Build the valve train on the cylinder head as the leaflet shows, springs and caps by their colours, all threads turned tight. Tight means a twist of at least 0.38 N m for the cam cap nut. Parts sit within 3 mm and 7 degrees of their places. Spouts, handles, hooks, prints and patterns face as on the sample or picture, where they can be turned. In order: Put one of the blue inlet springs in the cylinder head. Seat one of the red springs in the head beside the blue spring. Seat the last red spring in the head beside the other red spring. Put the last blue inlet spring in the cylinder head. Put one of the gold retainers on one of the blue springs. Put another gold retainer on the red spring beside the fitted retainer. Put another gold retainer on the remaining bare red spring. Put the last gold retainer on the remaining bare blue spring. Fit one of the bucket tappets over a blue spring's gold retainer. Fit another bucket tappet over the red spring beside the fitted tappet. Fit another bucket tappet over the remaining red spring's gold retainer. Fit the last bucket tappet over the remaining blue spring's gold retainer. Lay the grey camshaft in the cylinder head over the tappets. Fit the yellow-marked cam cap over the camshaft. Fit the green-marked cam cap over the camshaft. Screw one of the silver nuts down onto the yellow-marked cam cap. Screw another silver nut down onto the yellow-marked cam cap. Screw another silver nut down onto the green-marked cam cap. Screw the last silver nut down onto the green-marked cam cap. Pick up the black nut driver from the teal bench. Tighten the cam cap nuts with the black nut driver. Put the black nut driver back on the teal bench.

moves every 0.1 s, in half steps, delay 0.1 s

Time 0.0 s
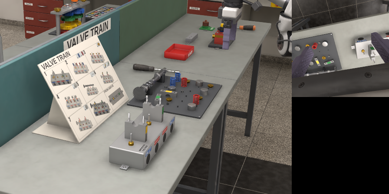C523 R579620646500600499465499406110e647594597

hold
B501503500
B505510500
B510520500
B514529500
B517534499
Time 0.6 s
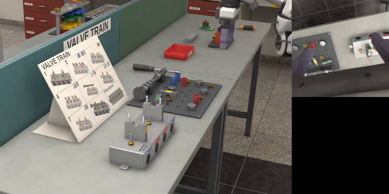C523 R573619641500600499465499406110e641594592

B517534499
B515529500
B510522500
B506512500
hold
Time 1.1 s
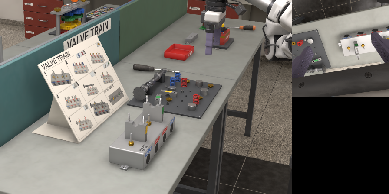C523 R562620630500600499465499406110e631594582

hold
hold
hold
hold
hold
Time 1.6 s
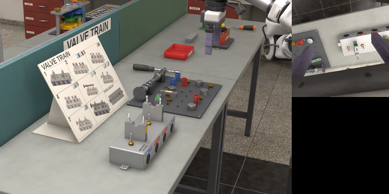C523 R562620631500600499465499406110e630594582

hold
R497506512500500500460
R495514527500502500460
R492526554500506500460
R489538578500510500500e453486508
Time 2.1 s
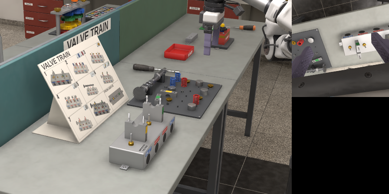C523 R561621634500600499464499407110e629594582

R486546595500520500500e433484513
R484548598500530500460e418490515
R484546594502536501460e412498516
R488542589502540501467e412502521
R488542584503542499500e413504526
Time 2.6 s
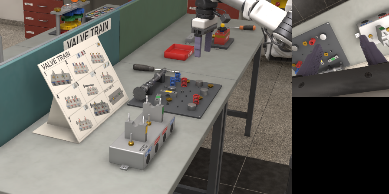C523 R557634660500600499440499420070e606591586

R486542583503540499500e412504533
R486542583502540501500e411504537
R488540584502540501500e399526541
R488542584502540501500e392548546
R486542583502540501500
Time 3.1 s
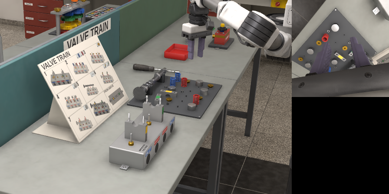C523 R554645682500600500416500446037e581596597

R487544581500540500500
R489542583500542500500
R488542584502542501500e427518568
R486544583502540501500e435514571
R487544581502540501500
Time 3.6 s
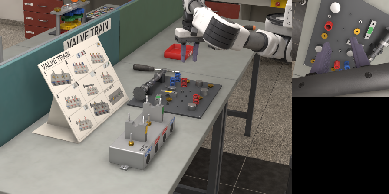C523 R551655701500600499403500477037e564601610

R487544581500540500500
R487544581500540500500
R486546583502540501500
R487548586502540501500e458530580
R486552588502538501500e463530587
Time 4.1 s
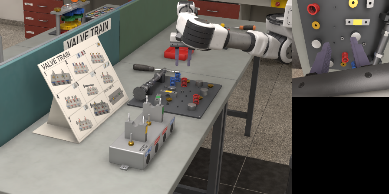C523 R547667723500600500401500513037e549607631

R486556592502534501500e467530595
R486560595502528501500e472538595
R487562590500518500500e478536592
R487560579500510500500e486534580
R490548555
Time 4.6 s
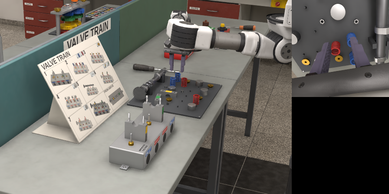C523 R543682746500600499407501537037e541616655

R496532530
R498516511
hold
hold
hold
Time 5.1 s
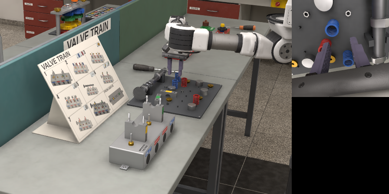C523 R542688752500600500407500538037e540621663

R501498487
R500496474
R499494467
R502494471
R502498482
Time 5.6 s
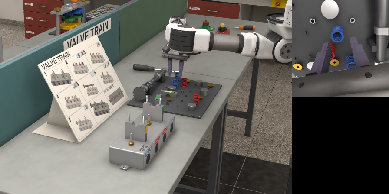C523 R542687747500600500407500538037e540620659

R500500493
hold
hold
R502508501
R502520501e500504504
R502534501e499510502
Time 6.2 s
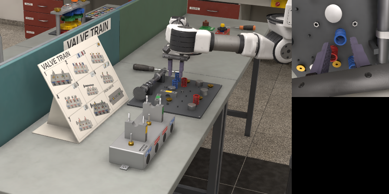C523 R543688746500600500407500538037e540621656

R500540500e499514502
R501534498e499516502
R500524500
hold
R500504500
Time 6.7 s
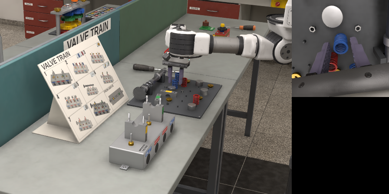C523 R543696746500600500407500538037e540624657

hold
R500500500500500500463
hold
hold
hold
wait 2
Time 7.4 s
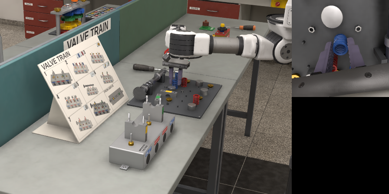C523 R543696746500600500407500538025e540624657

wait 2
R498486499
R499470494
R492448474
R486434451
R476430424e519458420
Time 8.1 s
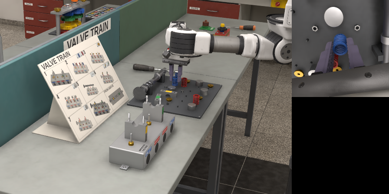C523 R542691744500600500407500538025e541621654

R472438408e526462408
R469448398500500500500e534470399
R469454394e540478400
R467458393e545482403
R468462391e551486407
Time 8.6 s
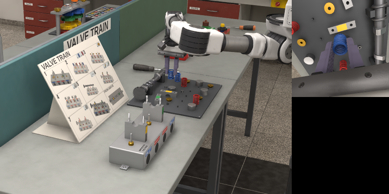C523 R535674717500600500407500538025e550612626

R468466391e554490413
R467468390e558492418
R465472389e560492426
R465474389e561494432
R465474389499500502500e560500436
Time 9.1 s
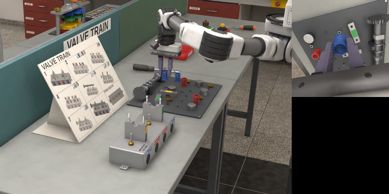C523 R527667692500600500407500538025e562611609

R466476387e559504442
R466478387e557502450
R466480387e555500456
R466482387e551498463
R466484387e545502469
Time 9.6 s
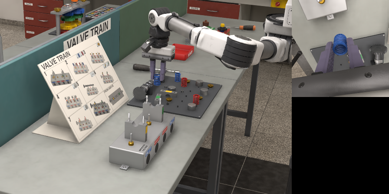C523 R519660662500600500407500538025e577611594

R464486386e539502475
R465488385e534504479
R465490385e529502483
R467492386e522502488
R466496387e515506491
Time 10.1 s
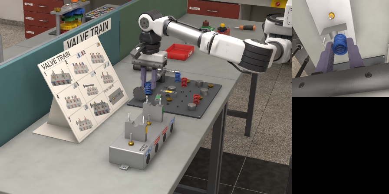C523 R510657633500600500407500538025e587612588

R465500385e509510494
R465506385e501506498
R466512387e497506501
R470520397e492514502
R472530412e488516504
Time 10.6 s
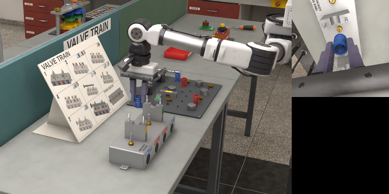C523 R501657603501600501407500538025e589613587

R481536444
R491532473
R497518493
R498506499
hold
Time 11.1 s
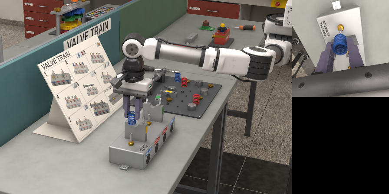C523 R498664589500600500407500538025e587617587

hold
hold
hold
R502500501
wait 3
R499510502
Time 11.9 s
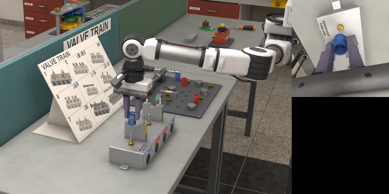C523 R498664590500600500407500538025e587618587

R499522502
R498532499
R499538497
R499540497
R500540500e504514498
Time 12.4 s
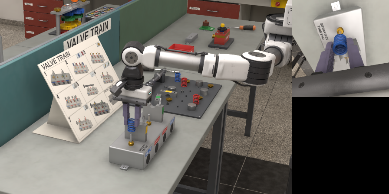C523 R497672590500600500407500538025e587622587

R500538500
R500536500
R500532500
R500524500
R500518500
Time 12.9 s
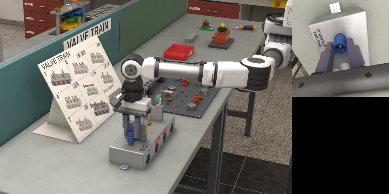C523 R497681589500600500407500538025e587626586

R500514500
hold
R499504502
hold
hold
R500500500500500500511
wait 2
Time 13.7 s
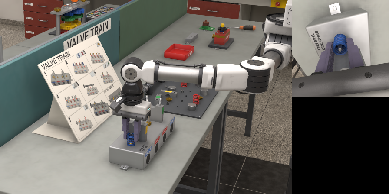C523 R497683589500600500407500538025e587627586

hold
hold
hold
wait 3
R500488500
R500472500
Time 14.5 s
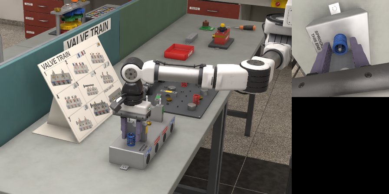C523 R497683589500600500407500538036e587627586

R502444501
R504422505e499456502
R512414519e510450499
R522422537e517458496
R535444561e524472491
